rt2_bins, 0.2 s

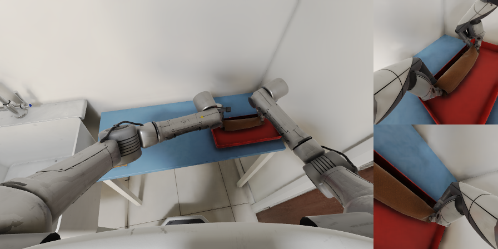R 635 -413 35, -33 -26 -91, 94 2 -34, 0, tips 16 35 136, 19 52 135, 7 48 68, -11 47 60. L 606 -204 34, -30 -28 -91, -93 32 20, 0, tips 16 -39 135, 19 -54 135, 7 -49 67, -11 -47 60. Base. Head -3 56. Camera 127 -6 755, 56 -3 -83, -5 -100 0

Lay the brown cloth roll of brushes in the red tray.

0 129 128 128 128 128 128 255 128 128 128 128 128 128 128 128 128 128 128 128 129 128 128 127 127 128 255 128 128 128 128 128 128 128 128 128 128 128 128 128 128 128 128 128
